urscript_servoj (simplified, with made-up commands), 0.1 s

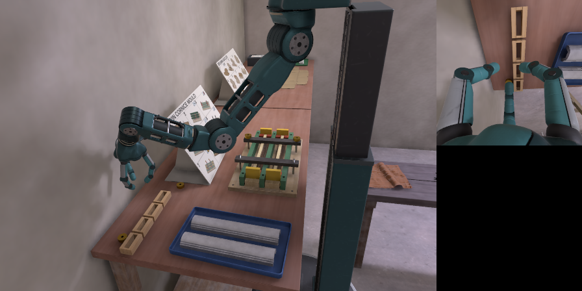R joints -34 37 83 -37 -100 -126, 535 228 143, 0 0 -100, -83 55 0, 42, tips 0 -29 153, 26 15 152, -25 14 152. Torso joints 730. Base. Camera 10 947 701, 28 -84 -47, -96 -27 -8
servoj([-0.5924, 0.6463, 1.4492, -0.6463, -1.7428, -2.1962])
rq_move(183)
set_thumb([0.000, -0.029, 0.153])
set_index([0.026, 0.015, 0.152])
set_middle([-0.025, 0.014, 0.152])
set_torso([0.730])
set_base([0.000, 0.000, 0.0000])

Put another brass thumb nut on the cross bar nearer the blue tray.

servoj([-0.5925, 0.6518, 1.4571, -0.6477, -1.7533, -2.2043])
set_index([0.025, 0.015, 0.152])
set_middle([-0.026, 0.014, 0.152])
set_torso([0.705])
set_base([0.000, 0.000, -0.0001])
